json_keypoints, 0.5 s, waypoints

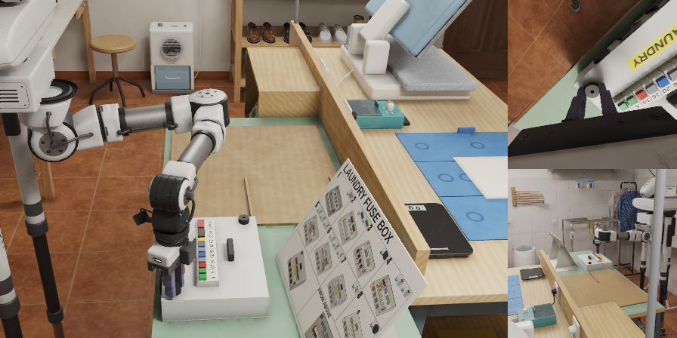R 515 -308 78, 1 -1 -100, 48 88 0, 24. Base. Camera 555 -1221 881, 11 86 -50, 99 -10 4
{"arm": {"points": [513.6, -307.4, 197.7, 504.5, -327.8, 77.7, 525.8, -289.0, 77.7]}, "base": [0.0, 0.0, 0.000]}

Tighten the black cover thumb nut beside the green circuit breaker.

{"arm": {"points": [514.2, -307.2, 197.5, 505.2, -307.9, 77.5, 525.3, -308.0, 77.6]}, "base": [-0.1, 0.0, 0.000]}
